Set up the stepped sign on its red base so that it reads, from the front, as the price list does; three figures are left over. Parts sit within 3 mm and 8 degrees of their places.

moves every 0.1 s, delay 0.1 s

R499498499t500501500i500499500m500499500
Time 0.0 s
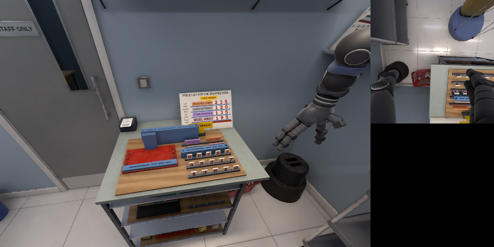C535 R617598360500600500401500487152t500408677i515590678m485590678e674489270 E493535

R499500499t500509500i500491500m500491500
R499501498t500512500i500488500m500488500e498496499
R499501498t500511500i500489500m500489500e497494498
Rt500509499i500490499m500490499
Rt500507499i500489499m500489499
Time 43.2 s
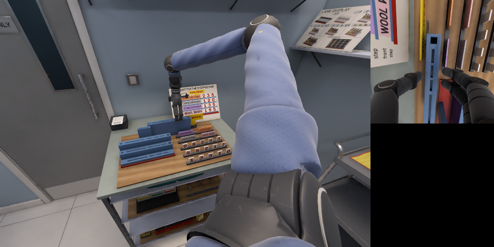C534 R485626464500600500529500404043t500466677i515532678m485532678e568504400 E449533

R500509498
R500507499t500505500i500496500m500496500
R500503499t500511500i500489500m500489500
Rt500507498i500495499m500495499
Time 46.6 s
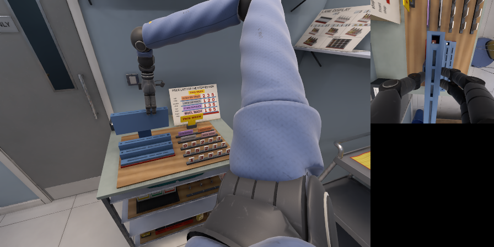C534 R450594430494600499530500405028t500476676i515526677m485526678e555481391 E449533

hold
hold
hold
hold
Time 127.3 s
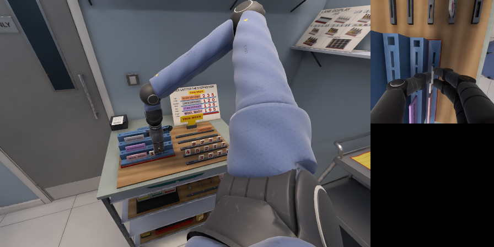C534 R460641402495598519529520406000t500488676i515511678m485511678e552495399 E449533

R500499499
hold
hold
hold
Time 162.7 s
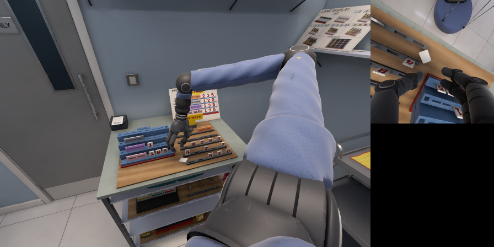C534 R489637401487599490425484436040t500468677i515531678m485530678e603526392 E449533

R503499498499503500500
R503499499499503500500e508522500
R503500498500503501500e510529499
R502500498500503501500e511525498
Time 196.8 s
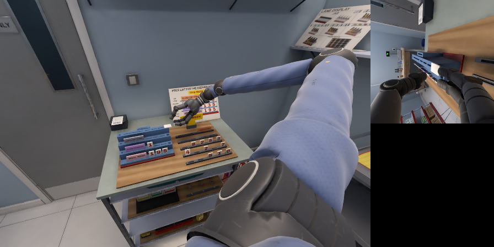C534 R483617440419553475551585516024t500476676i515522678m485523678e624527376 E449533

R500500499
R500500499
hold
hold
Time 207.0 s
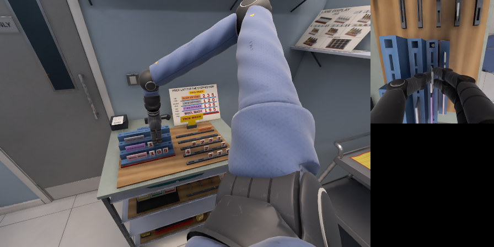C534 R458632412496599510523511403000t500488676i515510678m485512677e556492397 E449533

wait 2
R500499499
R500500498500500499500
R500501498
R500502498500499499500
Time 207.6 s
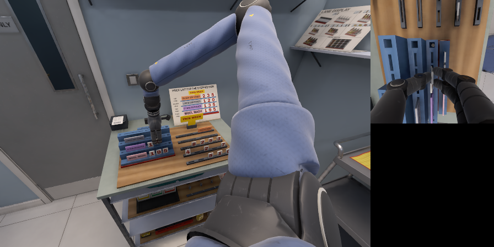C534 R458632412496599510523511403000t500488676i515510678m485512677e555491398 E449533

R500502498
R500503498
R501503498
R501502498
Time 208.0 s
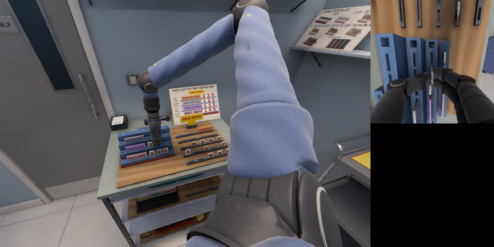C534 R458634411497599510524510403000t500488676i515510678m485512677e553492398 E449533

R500502499
R500502499
hold
hold
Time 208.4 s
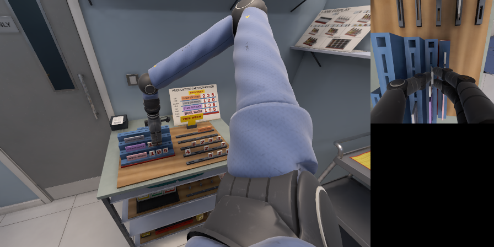C534 R458636411497599510524510403000t500488676i515510678m485512677e553492398 E449533

hold
Rt500506498i500495499m500495498
R501499497t500501500i500499500m500499500
Rt500498500i500501500m500502500
R500498498t500497500i500503500m500503500
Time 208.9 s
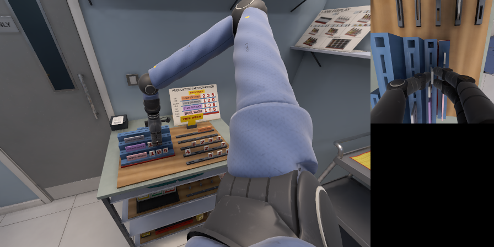C534 R458636411497599510524510403002t500487676i515511678m485512678e553493398 E449533

Rt500497499i500503499m500503499
hold
Rt500498500m500501500
R500498498501500500500i500501500
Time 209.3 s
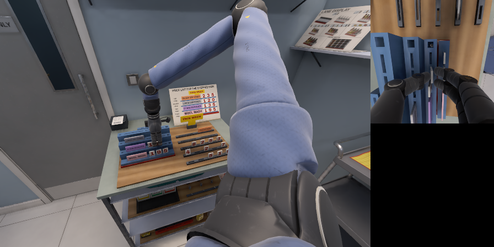C534 R458636411497599510524510403007t500485675i515513678m485515677e553492398 E449533

R500496498506497501500
R499494498510494502500
R499492499511495503500t500499500
R499493500511498503500i500502500
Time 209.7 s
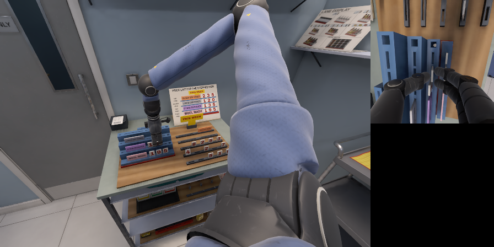C534 R458634411495598519529520406008t500484676i515514678m485515677e553491398 E449533

R499496502510500503500t500499500e502503501
R499498502509500503500t500499501m500501501
R500498501
R500497500i500501500
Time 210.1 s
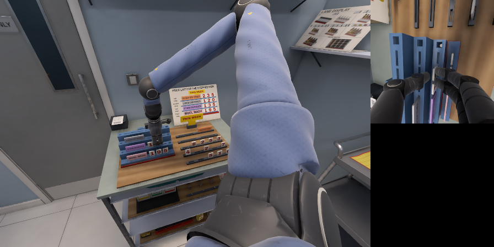C534 R457633413490594532528534410010t500484676i515515678m485516678e554490397 E449533

R501492497t500498501
R504486494t500497501i500502501m500501500
R514483490499500500500t500498500
R527485488497500499500
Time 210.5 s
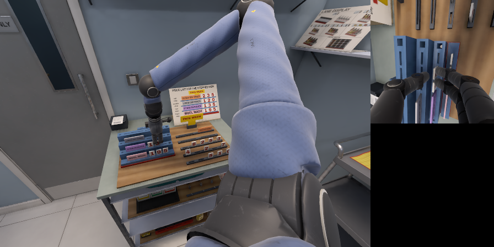C534 R459629412490594533528534410013t500481677i515517678m485517678e556489396 E449533

R542493490495500498500
R550502493494500498500
R548506495494500498500e559535496
R540505495495501498500e550535496
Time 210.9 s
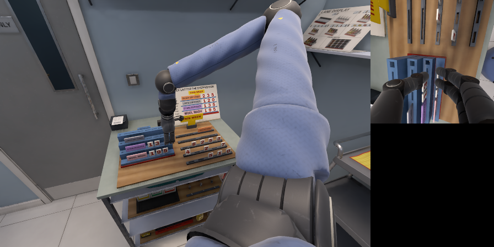C534 R477628408491596526529527408014t500481677i515517678m485517678e577495393 E449533

R536504495496501498500e544531493
R532503495496500498500e538529492
R528502495497500498500e532528493
R526503495497500498500e525513490
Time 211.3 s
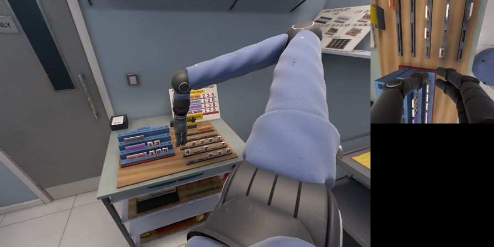C534 R492630407493598519529521407014t500481677i515517678m485517678e597509390 E449533

R526503496497500498500e518495486
R528502496497500498500e513479481
R534503495496500498500e510461474
R542504495495500498500e511456468
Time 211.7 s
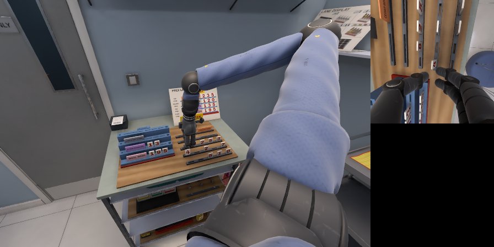C534 R503633405495599514530515406014t500481677i515517678m485517678e606507384 E449533

R549504495494501498500e519470468
R555505495493501498500e524480468
R554508495494500498500e521484472
R546514494495500498500e514492481
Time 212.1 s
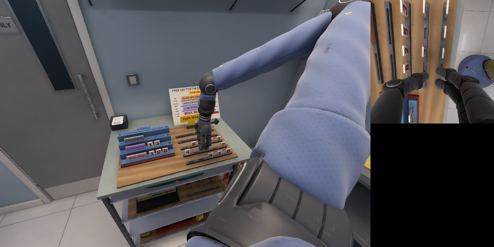C534 R525636403497600505529506405014t500481677i515517678m485517678e613493370 E449533

R531518495496500499500e507500493
R515517498498500499500e502507503
R504512499
R500506498
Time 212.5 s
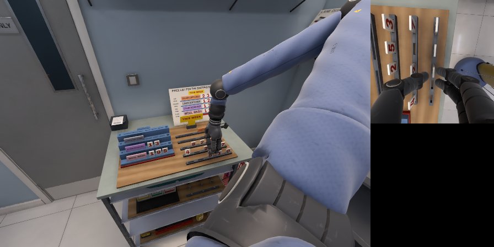C534 R536643402499600501530501405014t500481677i515517678m485517678e617491365 E449533

hold
R500499498
hold
hold
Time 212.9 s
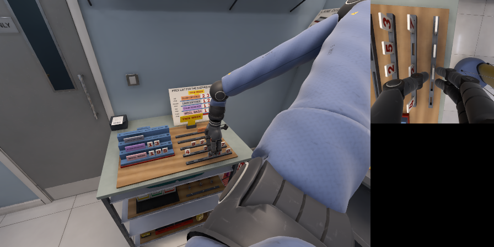C534 R536644402499600501530501405014t500481677i515517678m485517678e617492366 E449533

hold
hold
R500502497
R500506496501499499500
R500509497
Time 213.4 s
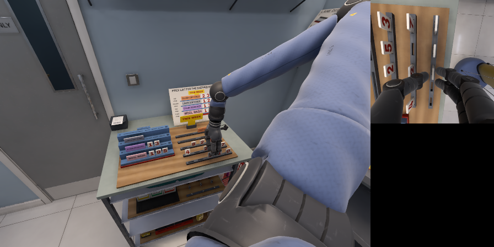C534 R536646402499600501530501405014t500481677i515517678m485517678e617493366 E449533

R500509498t500501500i500499500m500499500
R500506499t500504499i500496499m500497499
R500503499t500502500i500498500m500498500
Rt500504499i500496499m500496499
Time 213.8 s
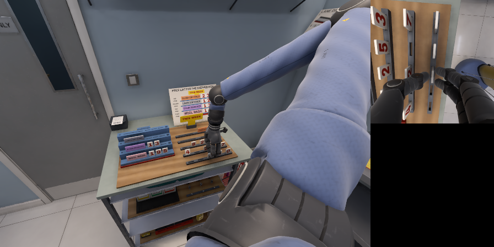C534 R536649401500600501531501405011t500483676i515516678m485516678e616496369 E449533

Rt500500501i500501500m500500501
Rt500503500i500496500m500496500
Rt500504500i500495500m500496500
Rt500505500i500495500m500494500
Rt500505500i500495500m500495500
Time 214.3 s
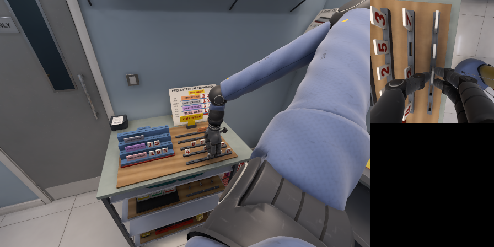C534 R536650401500600502531502405004t500486676i515512678m485513678e616496369 E449533

Rt500502499i500498499m500498499
Rt500506496i500495497m500495497
Rt500510495i500492496m500492496
Rt500511495i500491496m500492496
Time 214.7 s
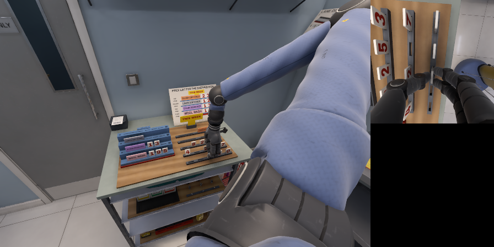C534 R536650401500600502531501405001t500487676i515511678m485511678e616496369 E449533

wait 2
R499496499
R499493499
R500490498
R500489498
